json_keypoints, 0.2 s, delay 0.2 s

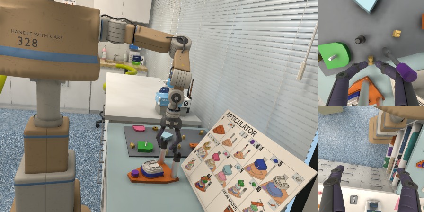R 285 -196 424, 0 0 -100, 0 100 0, 126, tips 0 -74 146, 0 74 147. L 291 500 43, 0 0 -100, 34 94 0, 17, tips 0 18 144, 0 -15 144. Base. Camera 1106 102 509, -88 36 -30, 33 93 15
{"right": {"points": [285.5, -196.3, 544.1, 285.2, -269.4, 424.1, 285.3, -123.3, 424.1], "thumb": [0.0, -74.4, 146.1], "index": [0.0, 73.6, 146.7]}, "left": {"points": [290.8, 499.8, 163.2, 297.0, 517.0, 43.2, 284.5, 482.4, 43.2], "thumb": [0.0, 18.4, 144.0], "index": [0.0, -15.0, 143.6]}, "base": [0.0, 0.0, 0.000]}

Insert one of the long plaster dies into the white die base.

{"right": {"points": [285.4, -196.3, 544.1, 284.9, -269.5, 424.2, 285.1, -123.4, 424.1]}, "left": {"points": [291.1, 498.9, 150.7, 298.8, 519.5, 30.7, 283.8, 478.2, 30.7], "thumb": [0.0, 20.9, 146.3], "index": [0.0, -20.3, 146.4]}}
